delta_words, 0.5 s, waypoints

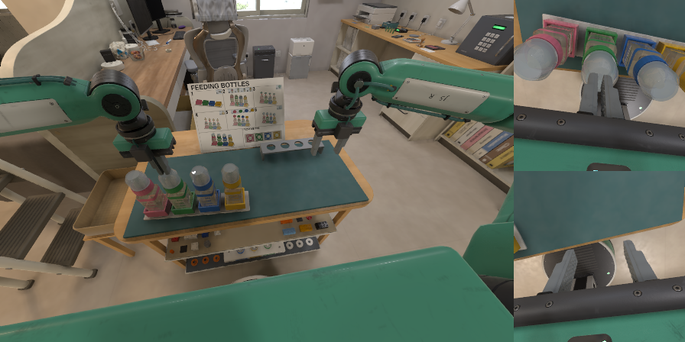R 203 346 374, 0 100 1, 100 0 10, 61. L -257 359 309, 0 100 0, 99 0 11, 6. Base. Camera 1284, 0 76 65, 100 0 0

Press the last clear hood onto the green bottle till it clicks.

R away 1 L up 16 near 1 tipaway 0 open 61 B500500500
